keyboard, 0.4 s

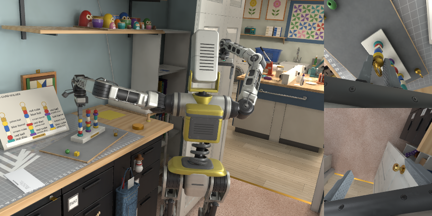R 408 325 1891, 0 100 0, -100 0 1, 110. L -432 560 1608, 0 100 -1, -38 1 92, 22. Base. Camera 719, 2 29 96, 100 -7 0

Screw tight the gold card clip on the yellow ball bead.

L> d1 e41 z13
